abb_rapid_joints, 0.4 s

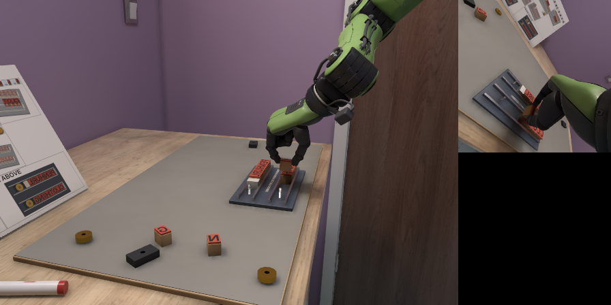R joints -36 50 119 -94 84, 220 -472 81, -32 -20 -93, 44 -90 4, 9, tips 15 29 124, 15 62 125, 7 45 63, -10 44 56. Torso joints 889. Base. Camera 846 -51 320, -70 -65 -29, -68 73 0
MoveAbsJ [-35.6,50.4,118.9,-93.6,83.9], vmax, fine, tool0;
g_MoveTo 9.3;
Set_thumb [15.1,29.2,124.1];
Set_index [15.3,62.3,125.1];
Set_middle [6.7,44.7,63.2];
Set_ring [-10.0,43.5,55.5];
Set_torso [888.8];
Set_base [0.0,0.0,0.0];

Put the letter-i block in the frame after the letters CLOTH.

MoveAbsJ [-35.3,48.4,115.1,-89.7,83.1], vmax, fine, tool0;
g_MoveTo 0.0;
Set_thumb [17.2,48.6,117.3];
Set_index [18.3,44.0,118.3];
Set_middle [6.7,44.2,63.4];
Set_ring [-10.0,43.6,55.6];
